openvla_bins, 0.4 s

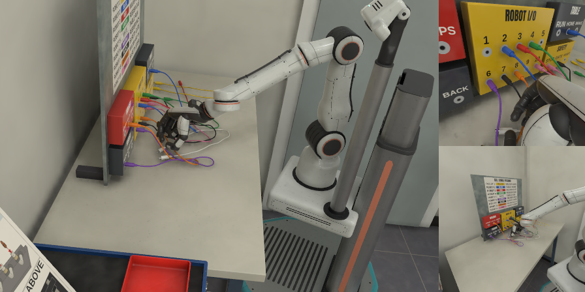R -194 -2 1604, -49 85 21, -58 -50 64, 7, tips 24 46 154, 25 87 156, 9 62 105, -14 57 94, -30 56 84. Base. Camera 918, 11 -83 -55

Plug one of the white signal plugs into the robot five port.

124 134 132 128 128 128 14 128 128 128 128 128 128 128 128 128 128 128 128 128 128 128 128 128 128
